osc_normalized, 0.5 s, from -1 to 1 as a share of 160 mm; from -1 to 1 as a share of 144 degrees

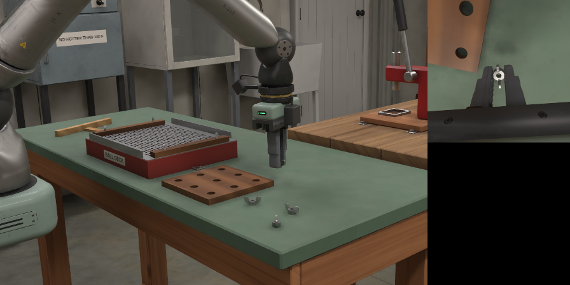R 515 -286 44, 0 0 -100, 95 31 0, 13. Base. Camera -276 -1129 369, 58 78 -24, 79 -61 -5

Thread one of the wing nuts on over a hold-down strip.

[0.021, 0.516, 0.388, -0.001, 0.000, 0.025, 1.00, 0.000, 0.000, 0.000]
